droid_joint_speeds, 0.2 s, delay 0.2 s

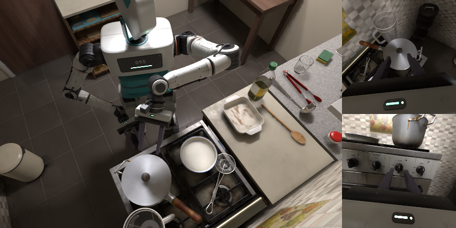R joints -1 40 -74 98 -101 -57 129, 375 -101 801, 93 36 -1, 36 -93 -3, 40. L joints 120 23 -97 99 -95 67 57, 551 -8 1184, 59 -26 -77, -41 -91 -1, 60. Torso joints 398. Base. Camera 846 41 1978, -48 7 -88, 16 99 -1

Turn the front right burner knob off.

[-0.06, 0.25, 0.07, 0.39, 0.12, 0.04, -0.16, 0.69, 0.00, 0.00, 0.00, 0.00, 0.00, 0.00, 0.00, 0.53, 0.000, 0.000, 0.000, 0.00]
